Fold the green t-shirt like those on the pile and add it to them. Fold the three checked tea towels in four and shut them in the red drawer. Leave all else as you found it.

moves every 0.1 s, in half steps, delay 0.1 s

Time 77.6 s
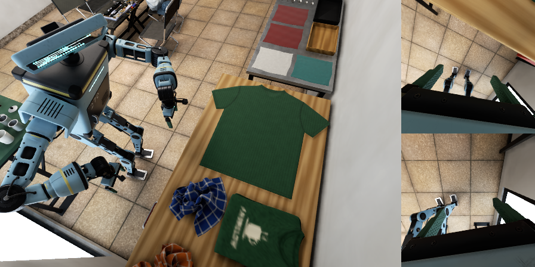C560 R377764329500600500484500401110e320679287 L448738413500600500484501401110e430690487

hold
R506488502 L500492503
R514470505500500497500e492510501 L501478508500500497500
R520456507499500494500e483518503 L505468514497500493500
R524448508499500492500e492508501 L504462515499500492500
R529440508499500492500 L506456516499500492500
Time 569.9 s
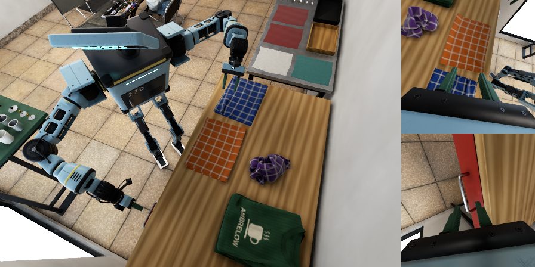C560 R411764293548586481580449468034e323686338 L526704434481582446406500534050e522672538

R513554492
R512546494498500496500
R509536494
R505522496
hold
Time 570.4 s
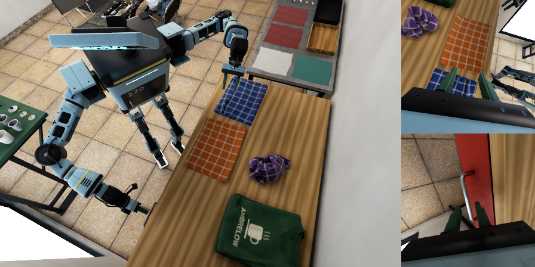C560 R414777291551584480578446469031e329693337 L526704434481582446406500534050e522672538

hold
hold
R505510496
R514520495500500500497
R516524494
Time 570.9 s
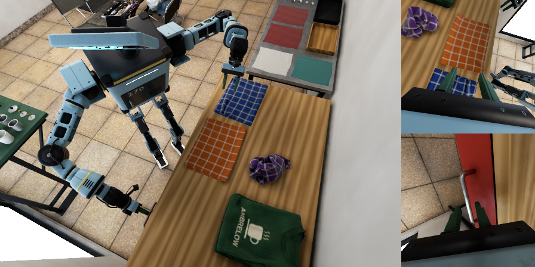C560 R415780291551584480578446469031e330694337 L526704434481582446406500534050e522672538

R515524493e527510497
R514526495
R516524494
R514526495
R515520493
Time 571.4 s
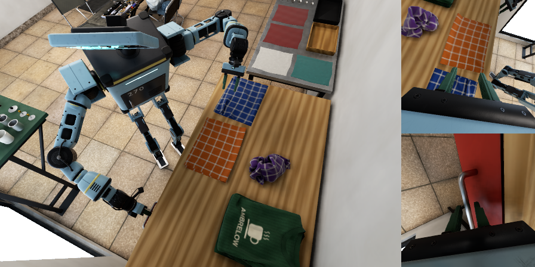C560 R419787289551584480578446469028e337699337 L526705434481582446406500534050e522671538

R510512497
hold
hold
R500500500500500500472
hold
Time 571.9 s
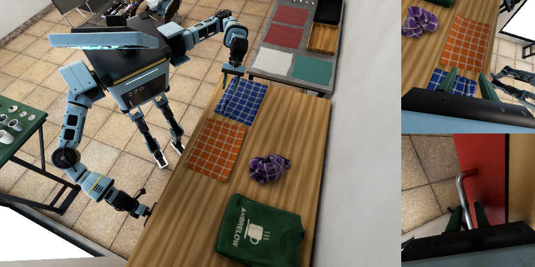C560 R421789289551584480578446469027e340701337 L526704434481582446406500534050e522671538

hold
hold
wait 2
R492500504
R480500508
R469500512
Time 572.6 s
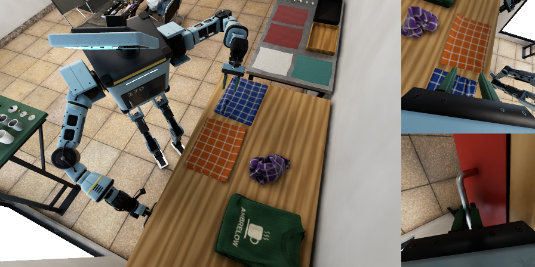C560 R420789289551584480578445469012e340701337 L526705434481582446406500534050e522671538

R462500515
R458500517
R456500517
R453500518500500503500
R452500519
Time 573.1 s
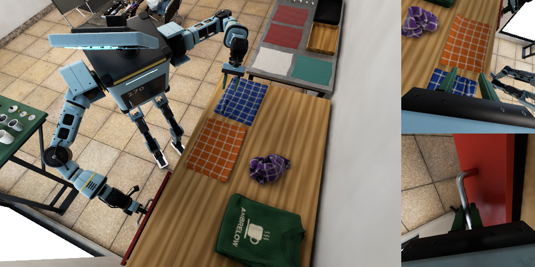C560 R411789293551584480578445469012e331699338 L526705434481582446406500534050e522671538

R449500520
R446500520e461482509
R446500520502500504500
R446500520
R446500520
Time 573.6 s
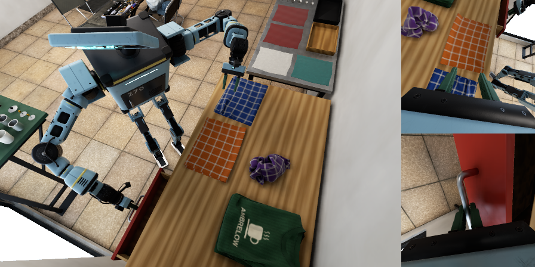C560 R398789298550584480578446469012e321695341 L526704434481582446406500534050e522671538

R446500520
R449500520
R450500518
R453500518502500504500
R454500516
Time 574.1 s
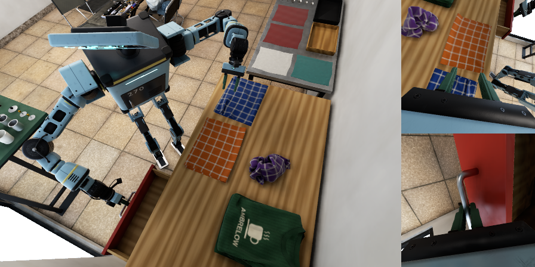C560 R385789303549585480579447469012e311692345 L526704434481582446406500534050e522671538

R457500516
R461500514
R465500511
R469500509
R478500506
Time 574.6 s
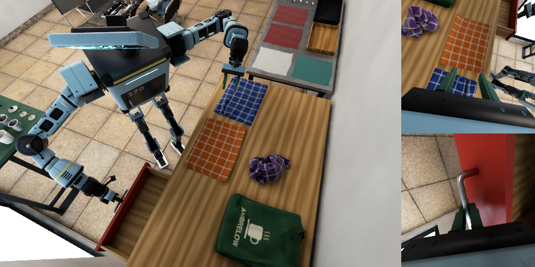C560 R376789307549585481579448468012e305689349 L526704434481582446406500534050e522671538

hold
hold
R479500505500500503500
R465500511502500504500
R455500514
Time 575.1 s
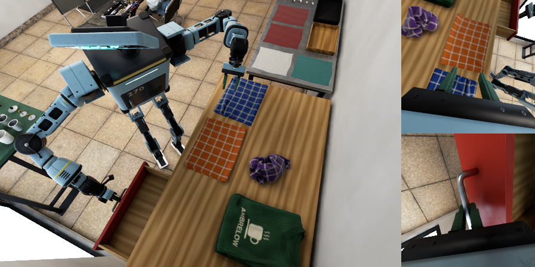C560 R373789308548586481579448468012e303688350 L526705434481582446406500534050e522671538

R455500514502500504500
R458500514501500506500
R462500512
R473500507
R485500504500500503500
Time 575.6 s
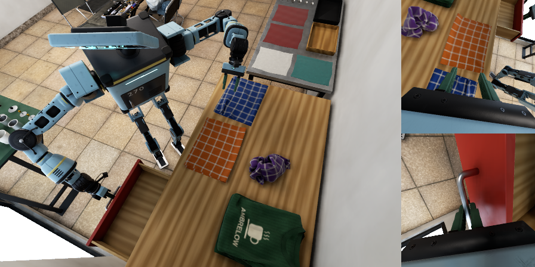C560 R364789312546587482581450468012e298685354 L526704434481582446406500534050e522671538

R493500500
hold
R493500500
R482500504
R470500508500500503500
R463500510
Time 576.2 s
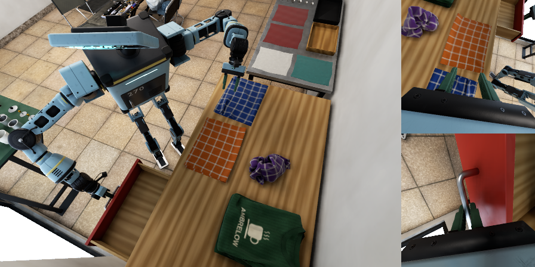C560 R363789312546587482581451468012e297685354 L526705434481582446406500534050e522671538

R466500510502500504500
R476500505
R487500501
hold
hold
